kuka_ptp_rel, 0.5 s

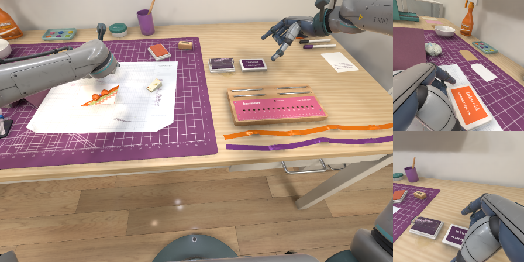R joints 140 24 -3 66 55 -60 -13, 682 -269 866, -1 64 -77, 100 3 1, 65, tips 15 -10 122, 15 104 118, 6 36 87, -9 31 79, -18 32 70. L joints 120 43 51 88 32 78 -47, 725 300 794, 72 -13 -68, -15 -99 3, 65, tips 15 10 122, 16 -103 119, 6 -37 87, -9 -32 78, -19 -33 70. Torso joints 544. Camera 123 -4 1191, 59 -3 -81, -6 -100 0

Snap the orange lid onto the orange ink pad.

L: PTP_REL {A1 0.71, A2 0.61, A3 -1.06, A4 0.82, A5 -0.94, A6 2.97, A7 2.37}
